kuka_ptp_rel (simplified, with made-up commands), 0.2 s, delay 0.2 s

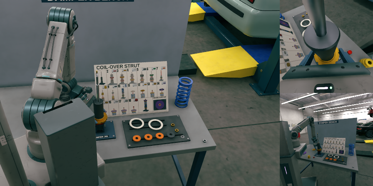R joints 40 53 5 126 -72 49 0, 231 -309 115, -58 -40 -71, -56 83 0, 85. Torso joints 589. Base. Camera -647 177 1053, 60 -51 -62, -61 -79 6

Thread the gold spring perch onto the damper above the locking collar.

PTP_REL {A1 3.94, A2 1.45, A3 1.16, A4 -6.09, A5 11.48, A6 4.28, A7 -1.28}
GRIP(75.7)
